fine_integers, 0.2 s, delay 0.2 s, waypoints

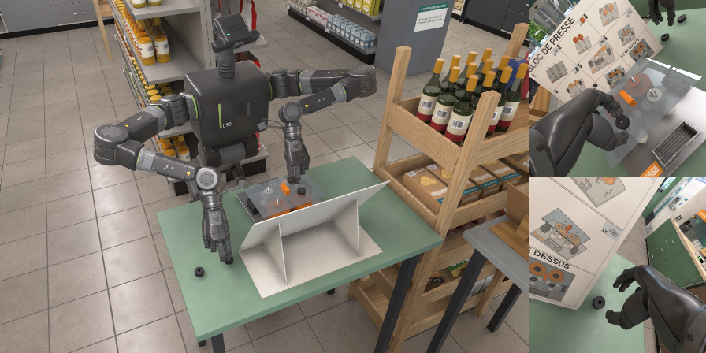R 543 -257 68, 0 0 -100, 97 -25 0, 44, tips 15 17 124, 24 77 125, 6 77 125, -10 40 66, -21 39 59. L 377 75 105, -1 0 -100, -97 26 1, 33, tips 15 -23 124, 23 -71 126, 7 -71 125, -10 -41 66, -22 -39 59. Base. Camera 1319 -508 992, -70 35 -63, 46 89 -1
54275,-25689,6845,24870,19182,-14,4445,1519,1719,12436,2410,7650,12496,599,7678,12492,-969,3995,6617,-2106,3927,5921,37674,7523,10527,19043,-24891,-31,3337,1492,-2256,12419,2342,-7062,12581,674,-7124,12545,-971,-4065,6573,-2160,-3894,5940,0,0,0

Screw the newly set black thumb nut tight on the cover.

54238,-25800,6786,24882,19111,-4,4453,1531,1745,12436,2408,7606,12493,596,7633,12488,-970,3976,6531,-2168,3931,5842,37674,7233,10009,28141,-13876,-104,2197,1492,-2756,12419,2342,-6462,12581,674,-6495,12549,-975,-4064,6582,-2141,-3896,5948,8,-59,7
